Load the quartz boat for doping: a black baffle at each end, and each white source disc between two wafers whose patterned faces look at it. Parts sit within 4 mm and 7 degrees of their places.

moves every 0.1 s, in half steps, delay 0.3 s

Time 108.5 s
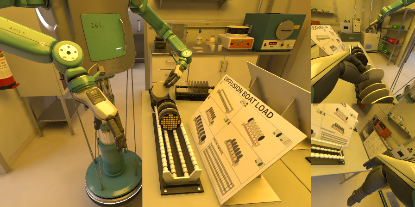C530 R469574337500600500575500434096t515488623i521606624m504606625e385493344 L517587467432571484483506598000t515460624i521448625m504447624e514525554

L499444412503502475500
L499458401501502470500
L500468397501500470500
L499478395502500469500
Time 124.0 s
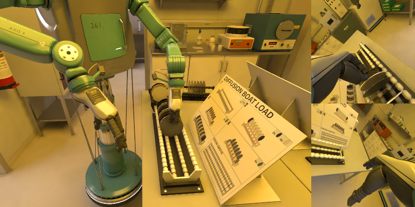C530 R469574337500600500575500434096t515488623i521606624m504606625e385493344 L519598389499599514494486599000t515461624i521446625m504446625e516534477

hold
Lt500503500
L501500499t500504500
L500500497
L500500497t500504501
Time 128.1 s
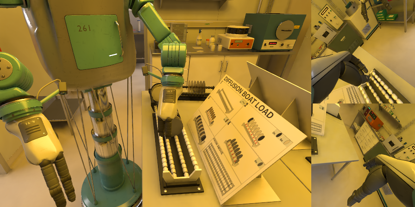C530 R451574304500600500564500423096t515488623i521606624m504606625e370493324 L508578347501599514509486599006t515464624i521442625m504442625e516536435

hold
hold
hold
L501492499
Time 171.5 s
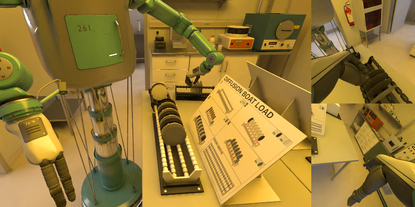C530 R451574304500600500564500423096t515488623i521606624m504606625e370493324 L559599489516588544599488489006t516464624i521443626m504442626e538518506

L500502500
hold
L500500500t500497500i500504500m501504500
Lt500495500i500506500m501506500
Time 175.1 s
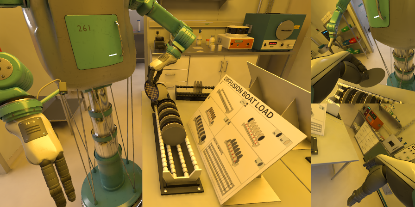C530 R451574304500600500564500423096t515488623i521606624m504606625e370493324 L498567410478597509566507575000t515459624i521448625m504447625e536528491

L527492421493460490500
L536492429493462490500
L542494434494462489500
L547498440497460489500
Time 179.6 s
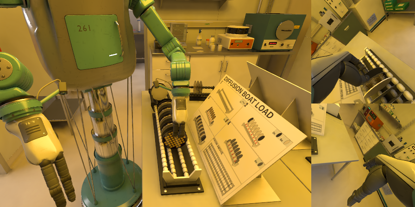C530 R451574304500600500564500423096t515488623i521606624m504606625e370493324 L520597369499599514493486599005t515464624i521444625m505444624e523542458

L502438530500500517500
L502442549499500530500
L502460564499500535500
L502478569499500538500
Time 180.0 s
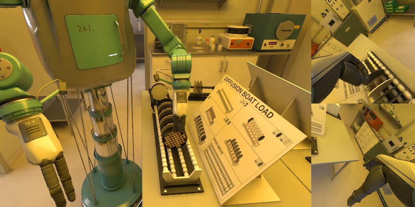C530 R451574304500600500564500423096t515488623i521606624m504606625e370493324 L520588370496599514494486599006t515464624i521443625m505443625e527540461

L504490574499498538500
L502498578499498538500
L502506586498500537500
L505510592498500537500
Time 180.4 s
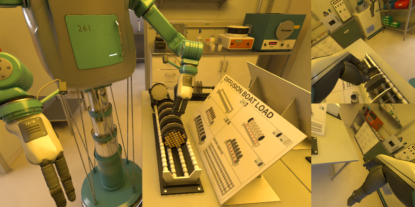C530 R451574304500600500564500423096t515488623i521606624m504606625e370493324 L520580384471595512497487599006t515464625i521443625m505442625e531538476

L505514598498498537500
L507518602499498535500
L507518605498500531500
L508518606499500527500
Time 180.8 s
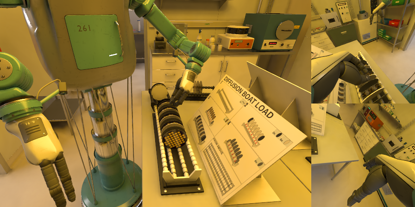C530 R451574304500600500564500423096t515488623i521606624m504606625e370493324 L519580403446584509500489599006t515464625i521443625m505442625e530535495

L511518606500498523500
L512516605500498517500
L514514606500500514500
L515512604500500508500
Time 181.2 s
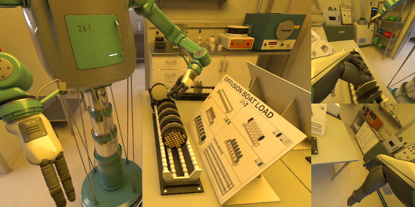C530 R451574304500600500564500423096t515488623i521606624m504606625e370493324 L520584426429570507501491600006t515464625i521443625m505442625e526529511

L518510604501500504500
L519508603501500501500
L522506603501500496500
L521508602503500491500e492454537
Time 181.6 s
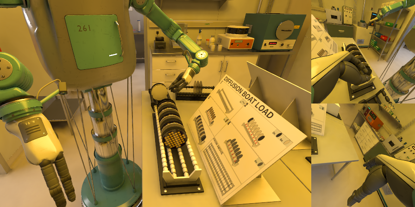C530 R451574304500600500564500423096t515488623i521606624m504606625e370493324 L523586449424564505500491600006t515464625i521443625m505442625e523522522

L512512585501500490500
L501516562501500490500
L492518534
L489516511
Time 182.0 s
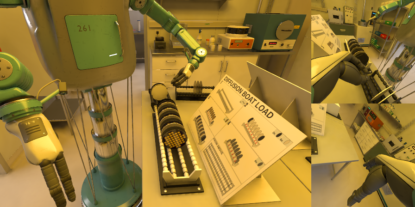C530 R451574304500600500564500423096t515488623i521606624m504606625e370493324 L527588471426567505498491600006t515464625i521443625m505442625e521513530

L492510500
L496504499
hold
hold
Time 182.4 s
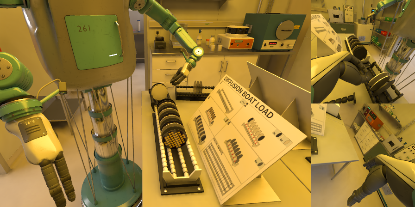C530 R451574304500600500564500423096t515488623i521606624m504606625e370493324 L526592478429570505498490600006t515464625i521443625m505442625e518513532

hold
Le480518503
Le462544502
L500500500e455554498
L500500500501500499500e455556492
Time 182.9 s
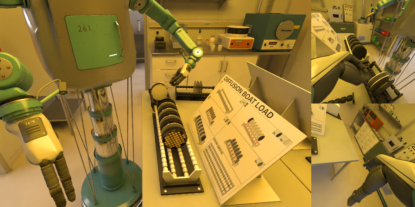C530 R451574304500600500564500423096t515488623i521606624m504606625e370493324 L526592478429570506498490600006t515464625i521443625m505442625e517515532

Le455558486
Le457558478
L500500500e463556472
Le474538478
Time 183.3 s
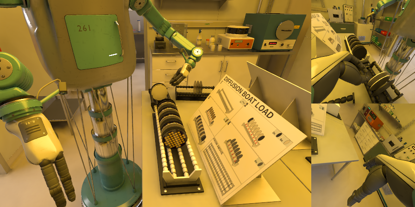C530 R451574304500600500564500423096t515488623i521606624m504606625e370493324 L526592477429570506498490599006t515464625i521443625m505442625e507527530

hold
hold
hold
L487512499499502501500
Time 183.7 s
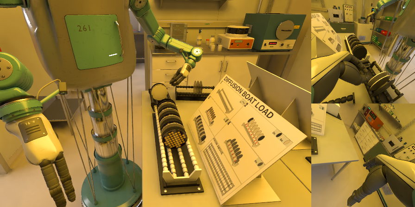C530 R451574304500600500564500423096t515488623i521606624m504606625e370493324 L526592478429570506498490599006t515464625i521443625m505442625e501535526

L475526497
L467534496
L465534496
L470530496
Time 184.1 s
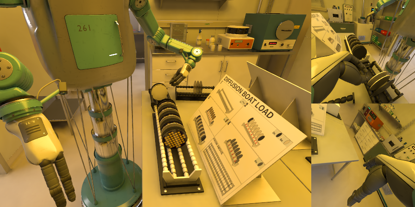C530 R451574304500600500564500423096t515488623i521606624m504606625e370493324 L524594477429570506499490600006t515464625i521443625m505442625e500536526

L477524497
L484516499
L489510500
L494506500
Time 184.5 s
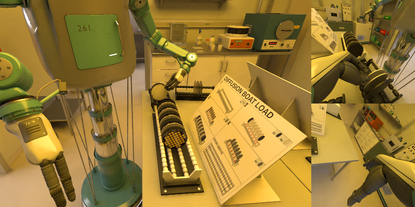C530 R451574304500600500564500423096t515488623i521606624m504606625e370493324 L517601476429570506499490600006t515464625i521443625m505442625e495538525

hold
hold
Lt500501500
Lt500496500i500502500m499503500
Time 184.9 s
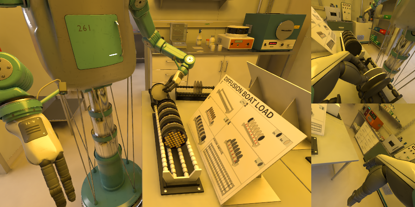C530 R451574304500600500564500423096t515488623i521606624m504606625e370493324 L515603476429570506499490600006t515464625i521443625m505442625e494539525

Lt500494500i500504500m499505500
Li500505500m500505500
Lt500499499i500505500m500505500
Lt500495498i500501499m500501499
L500496503492492500500t500491497i500503498m500501498
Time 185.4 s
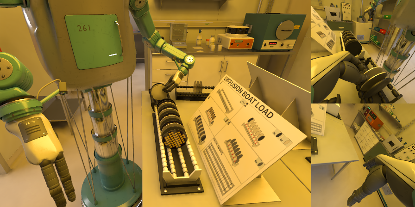C530 R451574304500600500564500423096t515488623i521606624m504606625e370493324 L515603476429570506499490600000t515461625i521446625m504446626e494539525

L500492506483482497500t501486496i500504498m500502498
L499488507480478497500i500505498
L497484506480480497500
L497472503487488499500t501490496i499507497m501504498
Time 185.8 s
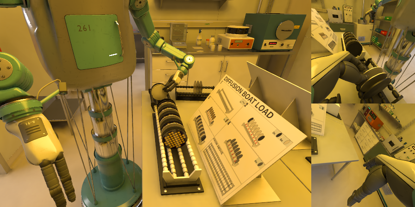C530 R451574304500600500564500423096t515488623i521606624m504606625e370493324 L515602477429571497492497600000t515459624i521446625m504446625e491539526

L500456500
L501434499499500501500
L500416494
L501410476500500500500
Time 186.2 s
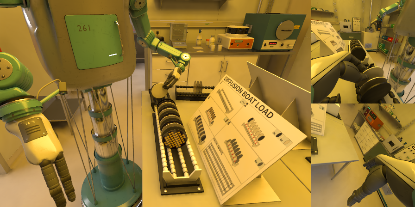C530 R451574304500600500564500423096t515488623i521606624m504606625e370493324 L515595477431571484483506598000t515458624i521446625m504446625e485538529

L504416450500500497500
L505432424500502494500
L507450407500502494500
L507468398501500493500
